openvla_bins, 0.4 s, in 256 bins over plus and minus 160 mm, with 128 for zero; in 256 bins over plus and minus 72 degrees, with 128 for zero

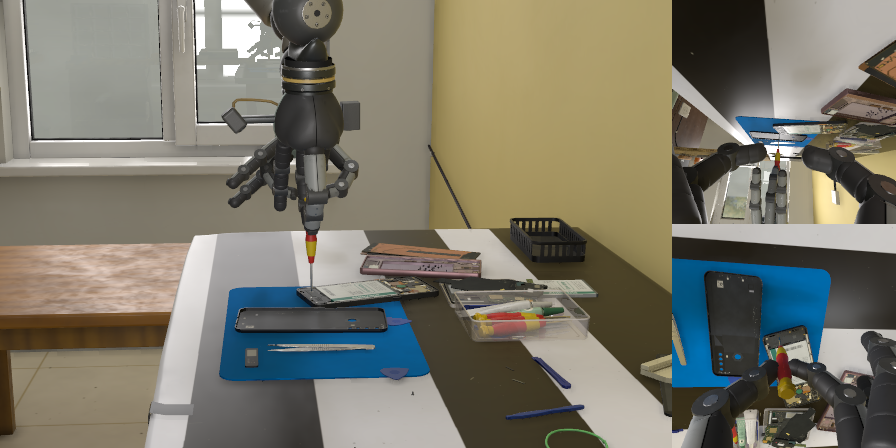R -30 -8 1136, 0 95 30, -20 -30 93, 5, tips 0 -13 144, 23 78 145, 0 11 146, -23 78 145. L -36 -36 1350, 4 84 -54, 100 -1 5, 29, tips 0 25 129, 23 -102 129, 0 -22 131, -23 -103 129. Base. Camera 1051, 0 -97 -22

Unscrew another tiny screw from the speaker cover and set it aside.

128 128 128 128 210 146 0 128 128 128 128 128 128 128 128 128 128 128 128 128 128 128 128 128 128 59 128 128 128 128 128 128 128 128 128 128 128 128 128 128 128
